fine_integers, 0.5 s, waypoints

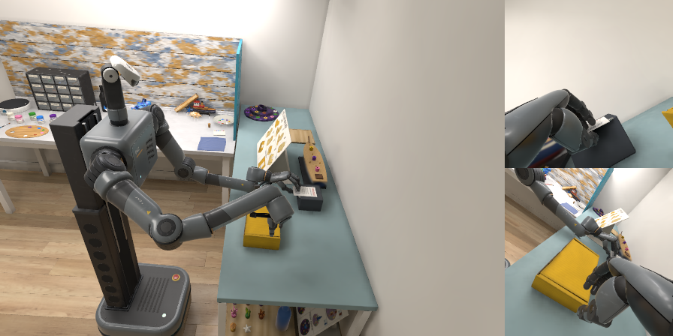R 651 -145 1000, 0 0 -100, 9 100 0, 29, tips 17 24 124, 26 69 124, 6 70 125, -15 70 121. L 771 196 938, 77 -24 -60, -62 -3 -78, 13, tips 17 -33 124, 25 -61 125, 6 -63 125, -14 -63 121. Base. Camera 563 -974 1838, -1 83 -56, 100 6 7
65054,-14458,100045,1449,31372,50,2908,1658,2401,12379,2557,6934,12431,560,6983,12460,-1461,6967,12098,77069,19644,93823,-16623,18192,-10699,1250,1699,-3264,12376,2474,-6074,12477,560,-6254,12509,-1397,-6271,12132,0,0,0

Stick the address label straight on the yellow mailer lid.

65075,-14427,100034,1447,31363,45,2907,1675,2437,12379,2520,6941,12427,560,6919,12455,-1426,6974,12093,77075,19650,93723,-16641,18199,-10695,163,1692,-4035,12202,2439,-5420,12339,560,-6165,12406,-1409,-6294,12108,1,0,3
